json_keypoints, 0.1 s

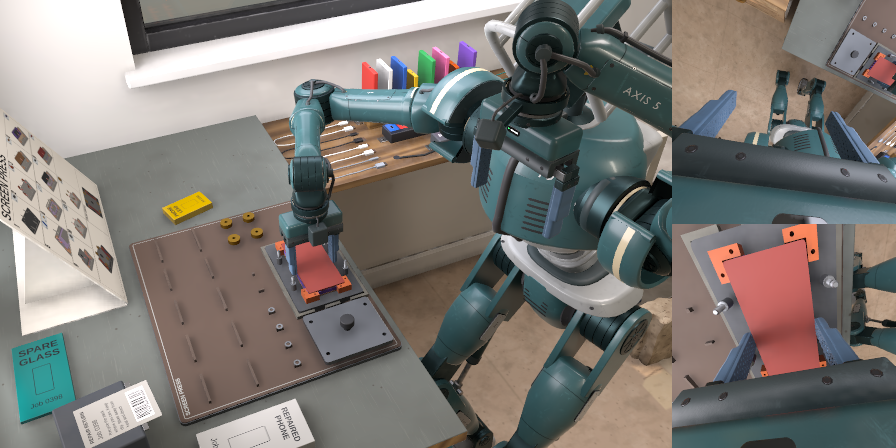R 391 -239 44, 0 0 -100, -99 17 0, 72. L 347 177 436, 0 0 -100, 0 -100 0, 110. Base. Camera 879 600 936, -42 -65 -64, -83 55 -2
{"right": {"points": [390.7, -239.3, 164.2, 436.3, -247.4, 44.2, 345.3, -231.4, 44.2]}, "left": {"points": [347.4, 177.0, 556.2, 347.5, 111.9, 436.2, 347.3, 241.9, 436.1]}, "base": [0.0, 0.0, 0.000]}

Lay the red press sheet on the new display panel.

{"right": {"points": [391.2, -238.4, 164.2, 442.7, -247.5, 44.3, 339.9, -229.5, 44.2]}, "left": {"points": [347.6, 177.0, 556.0, 347.7, 111.9, 436.0, 347.5, 241.9, 435.9]}, "base": [0.1, 0.0, 0.000]}
